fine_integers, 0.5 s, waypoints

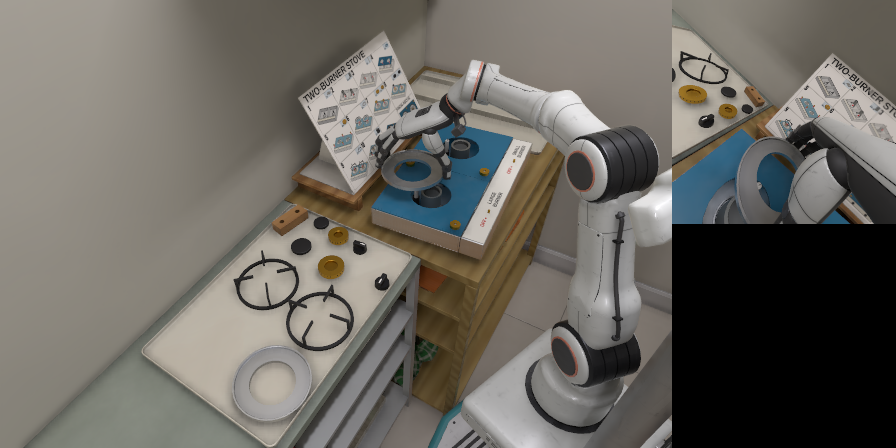R 656 -97 123, 1 1 -100, 85 53 1, 136, tips 21 -23 171, 30 156 173, 6 156 174, -18 151 172, -39 148 145. Base. Camera -77 595 942, 60 -36 -71, -58 -81 -8
65638,-9712,12288,15282,27410,205,13630,2124,-2302,17051,3013,15617,17283,605,15644,17418,-1761,15088,17236,-3949,14784,14528,0,0,0

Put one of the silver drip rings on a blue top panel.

67418,-21796,13005,17592,25880,88,13630,2005,-1667,17197,2941,14695,17604,610,15259,17501,-1758,15103,17196,-3946,14805,14558,-1,-7,0
